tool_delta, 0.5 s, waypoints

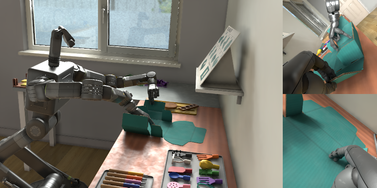R 40 714 1579, 4 99 10, 99 -3 -12, 93, tips 14 -7 124, 23 101 125, 6 101 125, -10 40 66, -21 39 60. L 99 661 1887, 13 87 -47, 9 47 88, 0, tips 15 -39 124, 23 -52 125, 6 -54 126, -10 -40 64, -21 -39 58. Base. Camera 731, 1 30 95, 100 -4 0

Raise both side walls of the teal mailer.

R500494514504500500485t503506501i500500500m500481501r500500500l499500500 L500498501500501501500t502480492i499507497m499510494r500500494l500500495 B500500501
